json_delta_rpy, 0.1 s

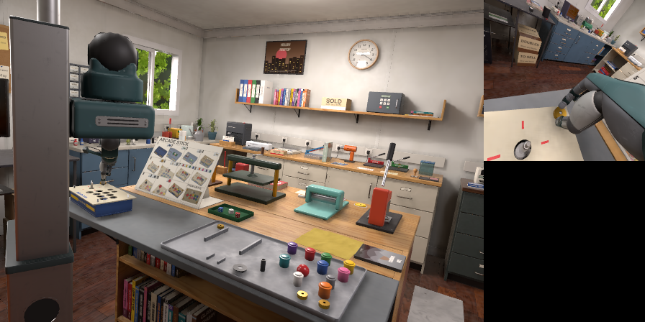R 177 636 77, -17 12 -98, 46 89 3, 7, tips 8 31 123, 17 60 125, 6 45 63. Base. Camera -138 -836 452, 58 80 -16, 82 -57 9

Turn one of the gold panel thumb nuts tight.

{"arm": {"position": {"x": 0.5, "y": -0.3, "z": 0.2}, "rotation": {"roll": 0.0, "pitch": 0.2, "yaw": -0.5}, "grip": 0.00, "thumb": {"thumb_x": 1.3, "thumb_y": 0.2, "thumb_z": -0.1}}}
